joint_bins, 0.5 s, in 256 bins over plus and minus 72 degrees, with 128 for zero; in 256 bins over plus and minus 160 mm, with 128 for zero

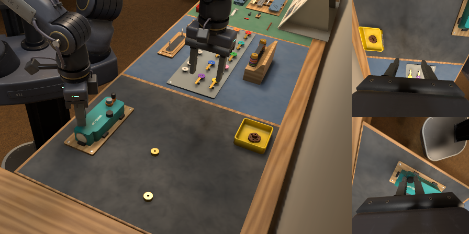R joints -37 46 -1 90 -18 57 151, 433 56 55, 1 1 -100, -97 23 0, 19. L joints 16 18 2 90 -22 69 -54, 450 373 132, 0 0 -100, -74 -67 0, 60. Torso joints 476. Base. Camera 1118 -33 643, -68 34 -65, 39 92 7

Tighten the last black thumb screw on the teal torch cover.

131 128 133 128 124 129 110 60 128 128 128 128 128 128 128 139 128 128 128 128
